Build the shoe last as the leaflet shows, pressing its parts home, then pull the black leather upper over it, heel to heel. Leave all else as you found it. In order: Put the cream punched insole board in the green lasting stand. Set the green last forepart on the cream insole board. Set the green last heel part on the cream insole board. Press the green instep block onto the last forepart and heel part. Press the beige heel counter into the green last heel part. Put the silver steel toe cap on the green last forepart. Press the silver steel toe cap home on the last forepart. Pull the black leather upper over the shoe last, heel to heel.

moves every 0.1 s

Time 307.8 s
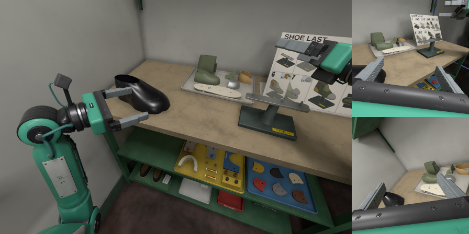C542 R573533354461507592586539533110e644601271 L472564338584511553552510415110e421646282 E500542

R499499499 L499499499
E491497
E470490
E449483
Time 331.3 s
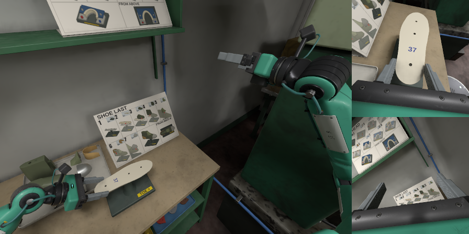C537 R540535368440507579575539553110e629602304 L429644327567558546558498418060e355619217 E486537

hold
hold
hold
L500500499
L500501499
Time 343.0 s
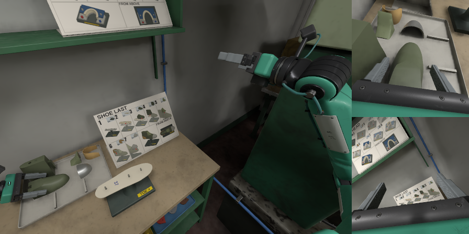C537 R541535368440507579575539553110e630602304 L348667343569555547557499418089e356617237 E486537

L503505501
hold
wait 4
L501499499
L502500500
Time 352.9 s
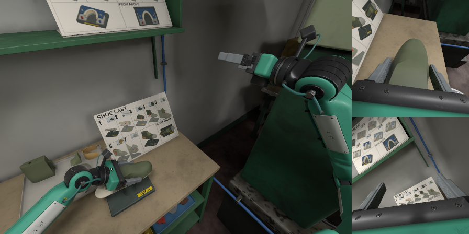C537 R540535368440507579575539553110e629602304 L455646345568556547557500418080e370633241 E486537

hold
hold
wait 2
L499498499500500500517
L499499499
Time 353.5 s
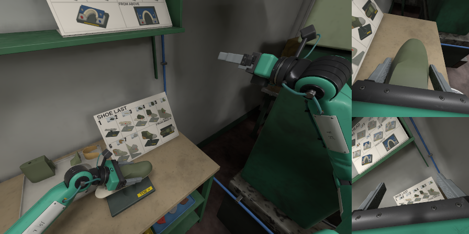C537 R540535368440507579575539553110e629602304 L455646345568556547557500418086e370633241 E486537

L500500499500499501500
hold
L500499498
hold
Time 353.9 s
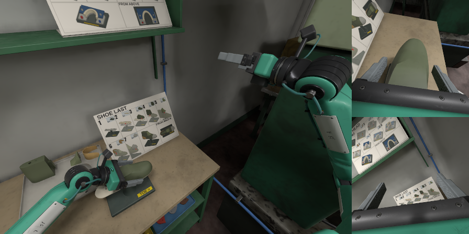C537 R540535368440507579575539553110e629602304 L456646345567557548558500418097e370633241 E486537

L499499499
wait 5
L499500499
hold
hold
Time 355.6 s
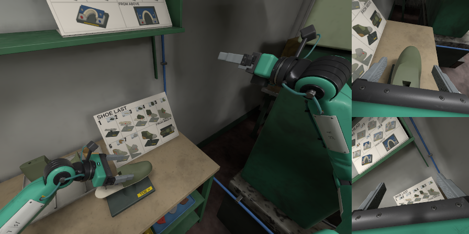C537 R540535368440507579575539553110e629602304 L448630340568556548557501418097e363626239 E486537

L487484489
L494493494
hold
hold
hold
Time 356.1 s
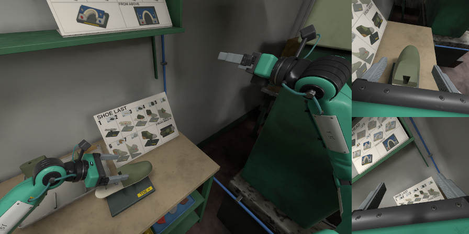C537 R540535368440507579575539553110e629602304 L446627338568556548557500418097e360623237 E486537

hold
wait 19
R498503499500500501500 L497494497
R497507501500500502500 L492489495
R494514503499500503500 L482484495500500501500
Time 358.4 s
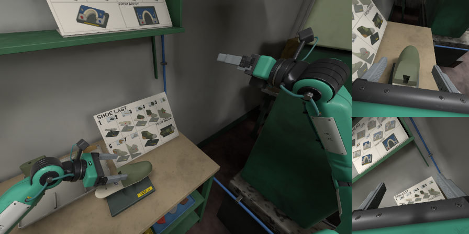C537 R540537368440506579574540553110e628604304 L445625338568556548557500418097e359622237 E486537

R491519504499500504500 L471483495499500502500
R488525506499500505500 L458488499498500502500
R487529507498500506500 L448495503497500503495
R487531508498500507500 L444502506497500504500
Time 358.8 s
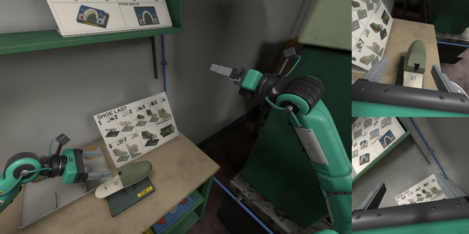C537 R536547371439504579571546553110e623615301 L429621338566559546557500418092e352614232 E486537

R487531508498500507500 L444506508497500505496
R487531508499500507500 L444508508497500504500
R488530508499500507500e480529484 L444508508497500504497
R488531507498500507500e481527484 L444508508497500505500
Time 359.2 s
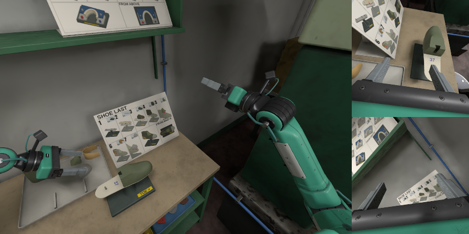C537 R530560375439499579566554552110e615629295 L405624341563565543557500418085e348608229 E486537

R488530507498500506500e480525484 L444507508497500505497
R487531508498500506500e478526483 L443506508497500505500
R488530508498500507500e478523483 L444506508497500505496
R489528507499500506500e481520484 L444506508497500505500
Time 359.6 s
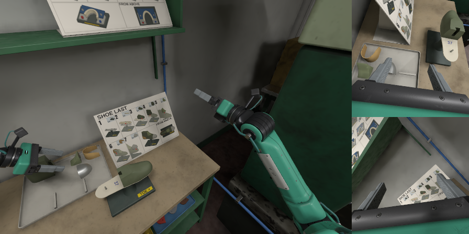C537 R525573379439496579561562550110e606639288 L382627345559571540556500417078e347604231 E486537

R491524506499501505500e484516486 L444506507497500505496
R494517504499500504500e488511491 L443505507497500505500
R497511502499500503500e492507494 L444505508497500505497
L444505508497500505500
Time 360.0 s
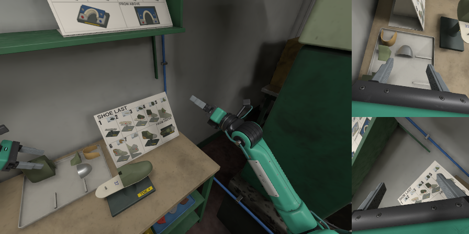C537 R522581381439493579557566549110e602644283 L358629348554575536556500417071e347601238 E486537

L444505508497500505500
R501499499 L444505507497500506500
L446506508497500506500
L453508508497499505500
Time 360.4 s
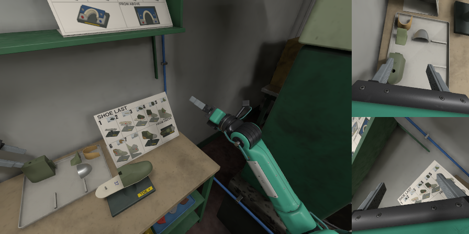C537 R522582381440493579557566549110e601644283 L334632352550580533556500417071e348596250 E486537

L463512508498499504500
L479514506
L493512504499500503500
L500507502
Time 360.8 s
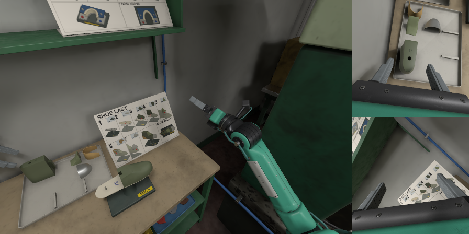C537 R522582381440493579557566549110e601644282 L324638354547582531556499417071e351592260 E486537

hold
hold
hold
hold
L502499499
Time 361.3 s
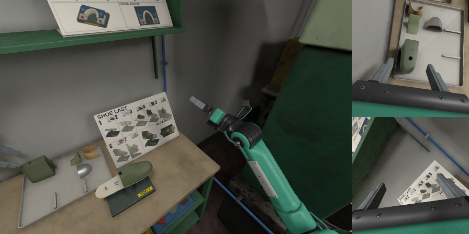C537 R522582381440493579557566549110e601644282 L324638355546583531556500417071e352592260 E486537

R502499499 L503498499
hold
R502499498
hold
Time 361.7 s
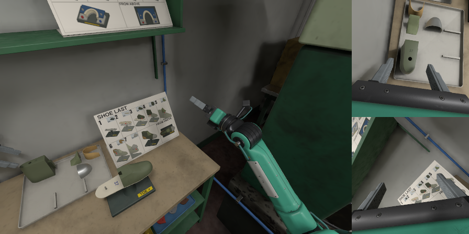C537 R522582381440493579557566549110e601644282 L324638355546583531556500417071e351593260 E486537

R502499499
L502499500500500500492
L504502501
R501499499 L507507503
L510515505500499499500
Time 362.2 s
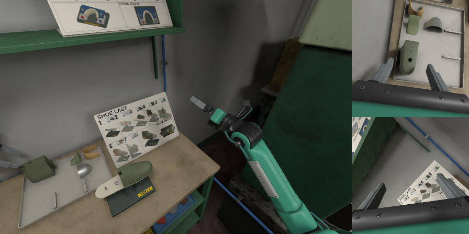C537 R522581381440493579557566549110e602644282 L325640355546583531556500417071e352593261 E486537

L513521507
L515528508500499500500
L516532508500499500500
L513530506
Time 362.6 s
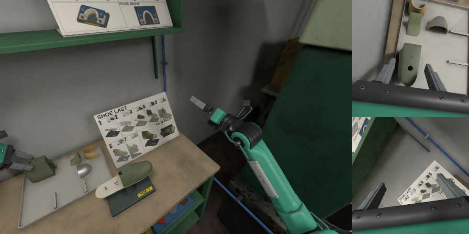C537 R522581381440493579557566549110e602644282 L331651359547583531557499418063e355598263 E486537

L509526504
L505519502
L504513501
L502507500
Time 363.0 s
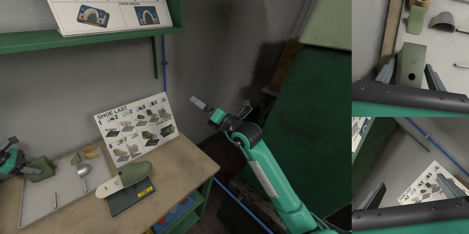C537 R522581381440493579557566549110e602644282 L333660360547583532557499418063e358601266 E486537

L502503499
hold
L501499499
L501499499500500500460
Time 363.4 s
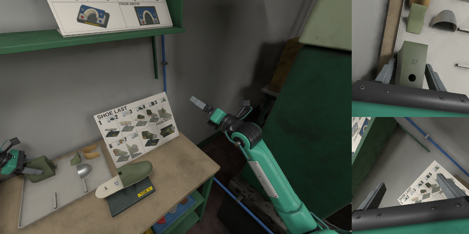C537 R522581381440493579557566549110e601644282 L333662361547583531557499418063e359601266 E486537

L502498499500500500460
L502498499500500500460
L501498499500500500490
L501498499500500500490
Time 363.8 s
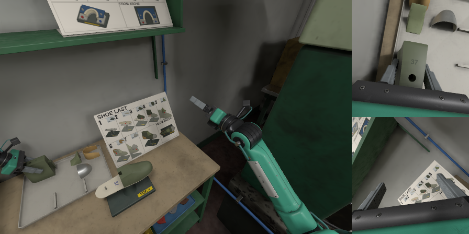C537 R522581381440493579557566549110e602644282 L333662361547583531557499418050e359601266 E486537

L501498499501500500490
hold
hold
hold
L501498499500500501500
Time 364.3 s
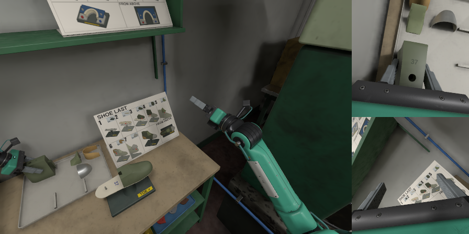C537 R522581381440493579557566549110e602644282 L333662361547582532557499418050e359601266 E486537

hold
hold
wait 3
L501497498
hold
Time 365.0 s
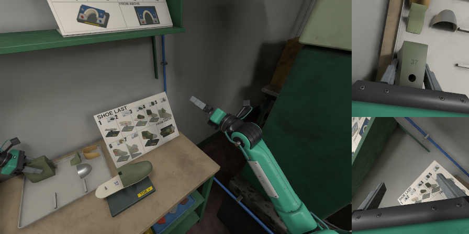C537 R522581381440493579557566549110e602644282 L333662360546583531557499418050e359601266 E486537

hold
hold
L501493499
L501487499
L503473498
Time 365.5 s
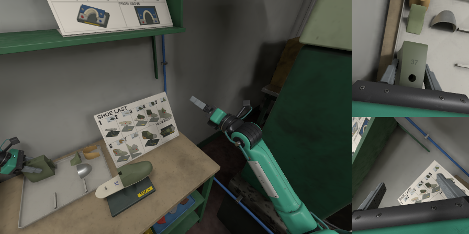C537 R522581381440493579557566549110e602644282 L333660360546583531557499418050e358601265 E486537

L506462497
L518456492e488500478
L533460487e488505469
L546470483
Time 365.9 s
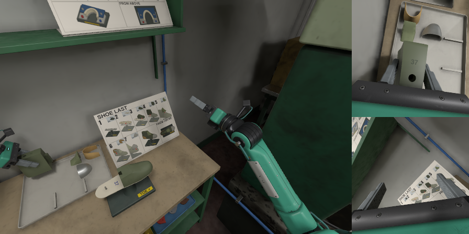C537 R522581381440493579557566549110e602644282 L340645358546583532558499418050e353601254 E486537

L552477482
L554482480500501499500
L554482481
L554482481
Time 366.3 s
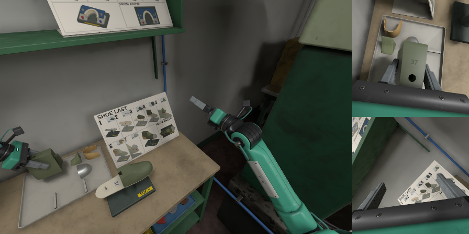C537 R522582381440493579557566549110e602644282 L361637351546583532557500418050e349602241 E486537

L554481481
L553481481
L553480481500501499500
L552480481
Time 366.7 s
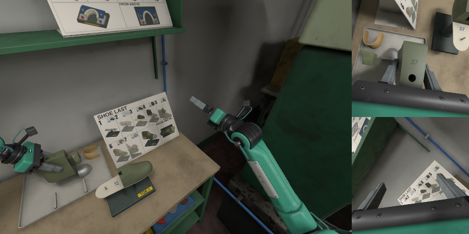C537 R522582381440493579557566549110e602644282 L382631343546583531557499418050e347602235 E486537

L553480481
L553481481
L553480481
L552479481500501500500
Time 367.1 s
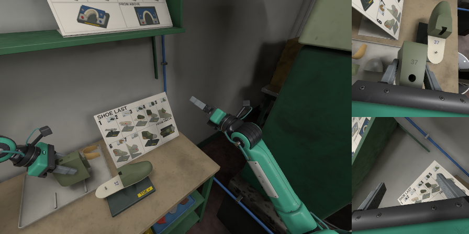C537 R522582381440493579557566549110e601644282 L404623336546583531557499418050e347602234 E486537

L552480482
L552484483
L549490485
L537500491
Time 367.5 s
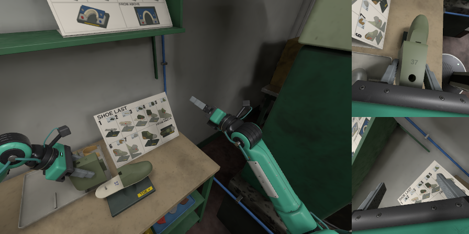C537 R522582381440493579557566549110e601644282 L425618329546583531556500417050e349604241 E486537

L522507497
L510507499
hold
hold
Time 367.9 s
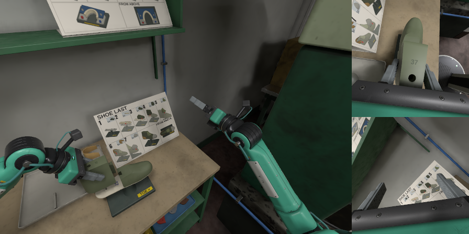C537 R522582381440493579557566549110e601644282 L431620328546583531556499417050e351607243 E486537

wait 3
L499499499
hold
L500499499
hold
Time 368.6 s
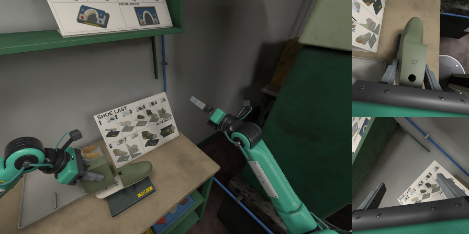C537 R522582381440493579557566549110e601644282 L430621328546583531556499417050e351607243 E486537

hold
hold
L504500501
L507503504
L508508505
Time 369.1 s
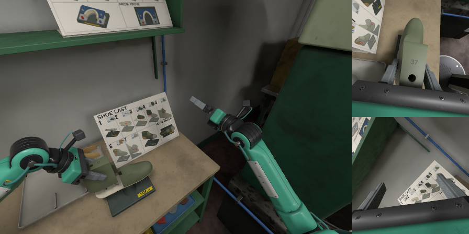C537 R522582381440493579557566549110e601644282 L432622330546583531556499417050e352608244 E486537

L507511504500501500500
L505510502
L502506500
hold
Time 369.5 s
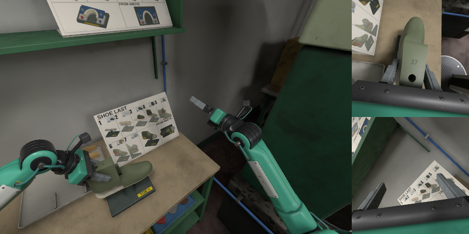C537 R522582381440493579557566549110e601644282 L434626331547583530555499417050e354610245 E486537

hold
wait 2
L500499498500499501500
hold
L500500498
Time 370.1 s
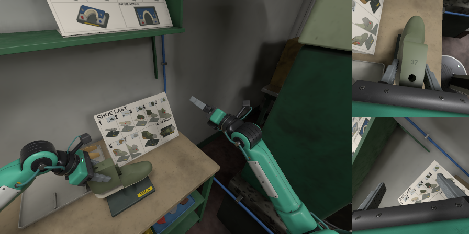C537 R522582381440493579557566549110e601644282 L434627331546584531556500417050e354610245 E486537

L501500499
L501501499
L500501499
L500501499
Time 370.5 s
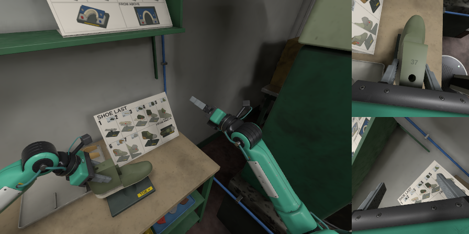C537 R522582381440493579557566549110e601644282 L434628331546584530556500417050e354611245 E486537

L500501499
L500502499
L500503499
L500504499
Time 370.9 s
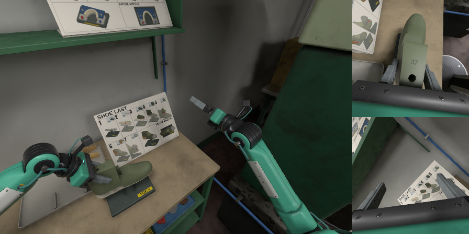C537 R522582381440493579557566549110e601644282 L434630331546584530556500417050e354611244 E486537

L500504499
L500504499
L500504499
L500504499
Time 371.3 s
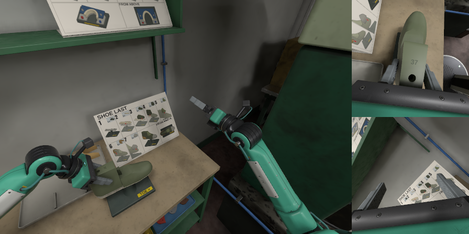C537 R522582381440493579557566549110e601644282 L434632331546584530556499417050e354612243 E486537

L500504499
L500503499
L500502499
L500501499
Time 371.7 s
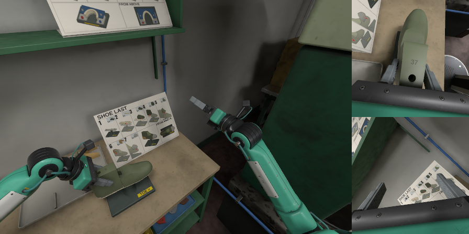C537 R522582381440493579557566549110e601644282 L434634331546584530556499417050e354613243 E486537

L500502499
L500502499
L500503499
L500498499
